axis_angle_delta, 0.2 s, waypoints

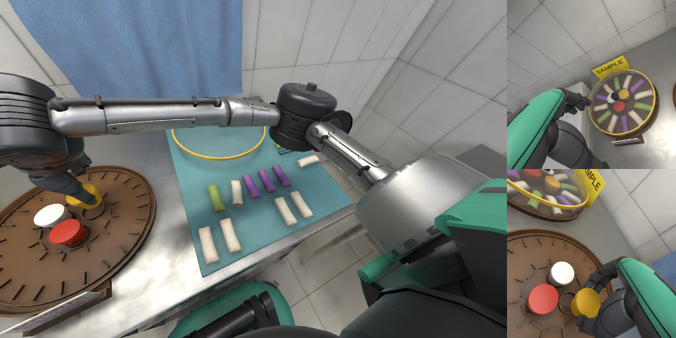R 457 162 75, -1 0 -100, 81 59 -1, 38, tips 14 20 124, 24 72 126, 6 73 126, -10 43 56, -22 41 51. L 337 480 299, 0 0 -100, -94 -34 0, 96, tips 15 12 123, 21 -106 124, 4 -106 125, -13 -107 122, -28 -104 102. Base. Head -26 38. Camera 181 -37 387, 53 -34 -77, -43 -90 11

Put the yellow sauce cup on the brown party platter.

right position: 0.0 1.1 -0.3; rotation: 0.11 -0.91 -0.40 0.5; gripper: 2.3; thumb: 0.2 1.2 -0.2; index: -0.1 -0.6 -0.1; middle: 0.0 -0.6 -0.2; ring: 0.0 0.0 0.0; little: 0.1 -0.1 0.1
left position: 0.0 0.0 0.1; rotation: 0.13 0.02 -0.99 0.6
base: 0.0 0.0 0.0
